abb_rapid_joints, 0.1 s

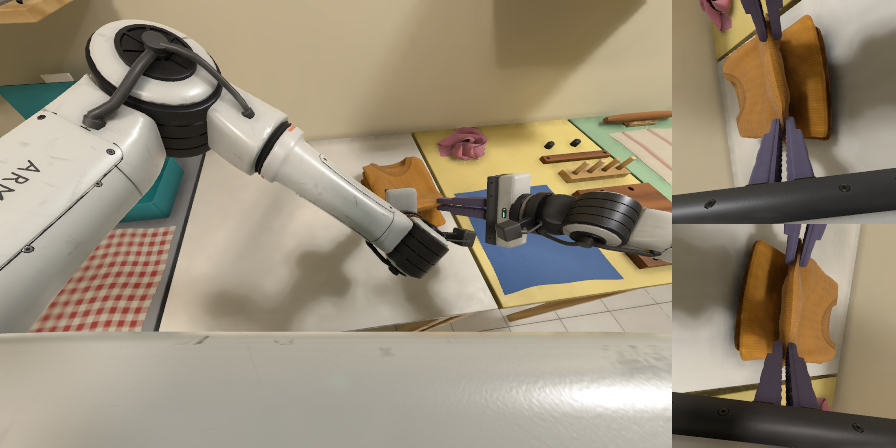R joints 70 84 -95 126 -131 26 -44, 474 -262 891, 63 38 -68, 69 12 71, 6. L joints 96 -13 -117 100 -136 78 43, 453 -135 891, 72 -14 -68, -70 -11 -71, 6. Torso joints 366. Base. Head 0 57. Camera 140 0 1321, 54 0 -84, 0 -100 0
T_ROB_R: MoveAbsJ [69.8,83.6,-95.4,125.8,-130.8,26.3,-44.1], vmax, fine, tool0;
T_ROB_R: g_MoveTo 5.7;
T_ROB_L: MoveAbsJ [96.1,-13.5,-117.1,100.0,-135.8,77.8,42.6], vmax, fine, tool0;
T_ROB_L: g_MoveTo 6.2;
Set_torso [366.2];
Set_base [0.0,0.0,0.0];
Set_head [0.0,57.3];

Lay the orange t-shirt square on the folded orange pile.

T_ROB_R: MoveAbsJ [67.0,84.4,-96.0,126.3,-137.2,23.9,-39.6], vmax, fine, tool0;
T_ROB_R: g_MoveTo 4.1;
T_ROB_L: MoveAbsJ [94.4,-15.1,-118.5,99.8,-137.2,79.3,44.9], vmax, fine, tool0;
T_ROB_L: g_MoveTo 0.0;
